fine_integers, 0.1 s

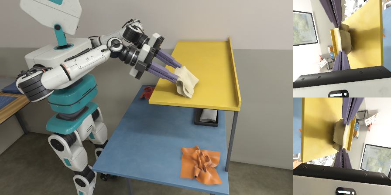R 678 -93 465, 82 23 -52, 53 5 85, 2. L 666 24 465, 85 -5 -52, -52 -6 -85, 2. Base. Camera 887 -815 841, -36 77 -52, 92 37 -9
67836,-9332,46470,15024,17995,10759,241,66563,2371,46482,-16460,15967,-9735,199,0,0,0

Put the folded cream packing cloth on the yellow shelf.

66541,-9490,45337,15029,18005,10749,0,65272,2216,45279,-16495,15993,-9693,0,11,-11,-4
